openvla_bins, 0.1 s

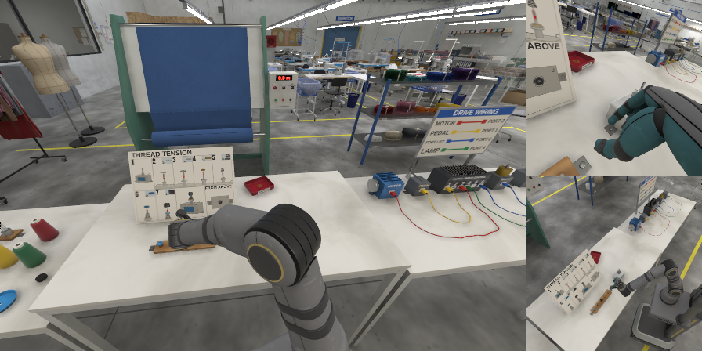R -148 186 690, -18 47 87, 87 -34 36, 15, tips 13 20 104, 13 58 105, 5 36 62. Base. Camera 636, 0 -82 -57

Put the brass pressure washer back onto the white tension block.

114 134 126 137 131 137 55 128 128 128 128 128 128 128 128 128 128 128 128
